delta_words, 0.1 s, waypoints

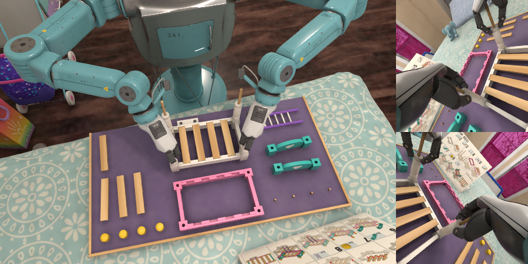R -107 711 297, 0 100 0, 52 0 -86, 17, tips 15 31 124, 24 63 126, 6 63 126. L 124 711 335, 1 100 0, 36 -1 93, 17, tips 16 -31 124, 24 -63 125, 7 -64 125. Base. Camera 876, -3 89 45, 100 3 0

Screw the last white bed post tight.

R right 1 up 1 cw 39 close 14t502508498i499496499m500496498 L right 2 near 2 cw 38 tipleft 1 close 14t499492498i499505499m500505498 B500501500
